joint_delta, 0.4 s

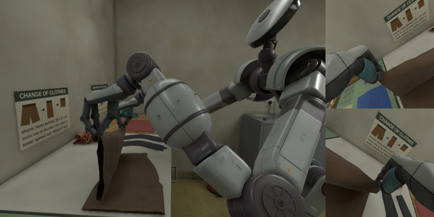R joints 70 31 -42 106 23 -85 45, 813 -122 1029, 19 0 -98, 98 0 19, 0, tips 22 42 153, 29 61 154, 5 58 153. L joints 63 39 -17 113 34 -91 27, 772 299 1121, 20 0 -98, -98 1 -20, 0, tips 22 -48 153, 30 -59 154, 8 -64 155. Torso joints 488. Base. Camera 531 865 1291, 5 -99 -16, -100 -5 2

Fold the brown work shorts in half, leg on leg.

R534472503421528505466500t504535485i499476488m502491495 L572466466393501498465501t505466485i499521489m500512493 B500500500
